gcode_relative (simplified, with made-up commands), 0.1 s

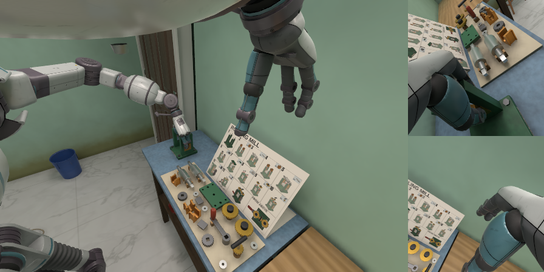R 580 -381 563, 0 0 -100, 100 0 0, 119, tips 21 -14 152, 30 130 154, 6 130 155. L 686 216 91, 12 0 -99, 2 100 0, 12, tips 22 -35 153, 24 -79 155, 9 -56 79. Camera 311 -566 721, 46 70 -56, 83 -55 -1

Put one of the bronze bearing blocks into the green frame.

T2 G91 G1 X0.5 Y0.0 Z-0.1 A0.0 B0.0 C0.0 S14.3
T2 M100 (thumb) -0.2 1.1 0.0
T2 M100 (index) -0.2 -1.1 -0.7
